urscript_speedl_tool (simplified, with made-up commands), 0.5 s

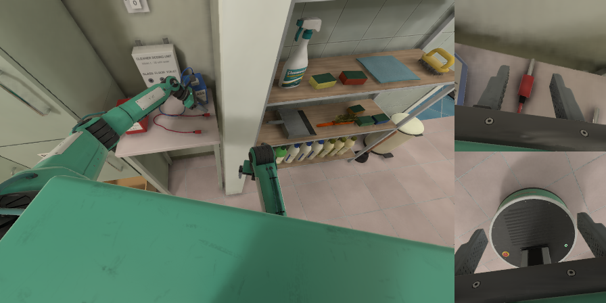R 121 695 280, 0 100 0, 98 0 -18, 110. L -123 620 667, 68 72 15, 22 0 -98, 50. Base. Camera 1575, 0 85 52, 100 0 0

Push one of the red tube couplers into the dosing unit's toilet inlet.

right: speedl(in_tool([0.000, 0.000, 0.000, 0.00, 0.00, 0.00]), a=5)
right: rq_move(0)
left: speedl(in_tool([-0.020, 0.001, 0.029, 0.00, 0.00, 0.00]), a=5)
left: rq_move(175)
set_base([0.000, 0.000, 0.000])
